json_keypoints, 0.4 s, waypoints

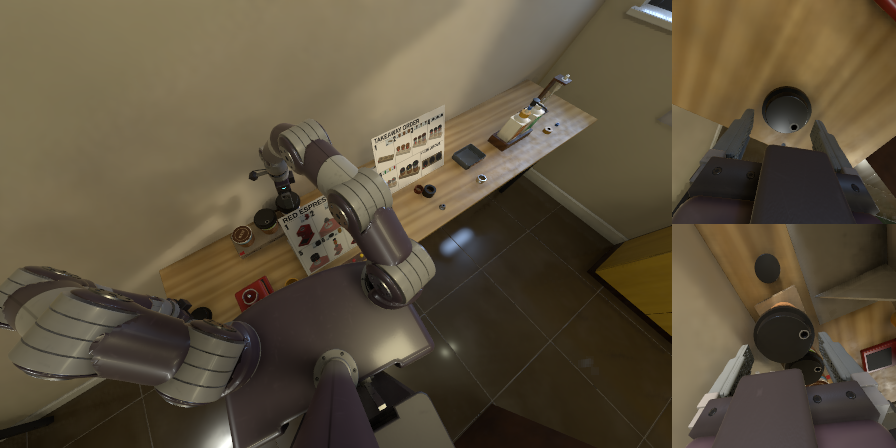R 542 -49 195, 0 0 -100, -100 9 0, 94. L 277 424 55, 0 -1 -100, -88 -48 1, 82. Base. Camera 2 -23 932, 42 -19 -89, -40 -91 0
{"right": {"points": [542.2, -49.2, 315.2, 599.3, -54.6, 195.4, 485.7, -44.4, 195.1]}, "left": {"points": [277.8, 424.8, 175.3, 232.8, 399.5, 55.6, 322.1, 448.8, 55.0]}, "base": [0.0, 0.0, 0.000]}

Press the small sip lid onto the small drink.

{"right": {"points": [515.6, -115.2, 393.4, 569.5, -132.4, 273.2, 459.9, -101.0, 273.6]}, "left": {"points": [275.2, 422.9, 165.3, 231.2, 398.4, 45.0, 321.0, 446.8, 45.6]}, "base": [0.0, 0.1, 0.000]}
